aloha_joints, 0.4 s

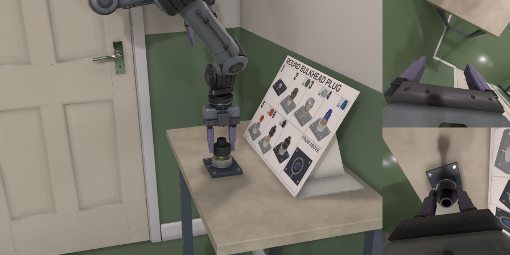R joints 12 44 -59 80 -42 -38 -160, 292 -299 68, 0 0 -100, 95 -31 0, 49. L joints 7 -7 -5 94 49 -93 48, 485 202 278, 16 -15 -98, -99 -5 -16, 94. Torso joints 786. Base. Camera -233 -1335 584, 36 86 -37, 91 -40 -4
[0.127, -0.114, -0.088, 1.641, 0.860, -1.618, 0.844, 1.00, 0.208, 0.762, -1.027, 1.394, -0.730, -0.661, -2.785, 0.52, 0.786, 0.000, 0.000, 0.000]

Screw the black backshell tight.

[0.127, -0.114, -0.088, 1.641, 0.860, -1.618, 0.844, 1.00, 0.168, 0.747, -0.959, 1.392, -0.738, -0.683, -2.600, 0.38, 0.786, 0.000, 0.000, 0.000]
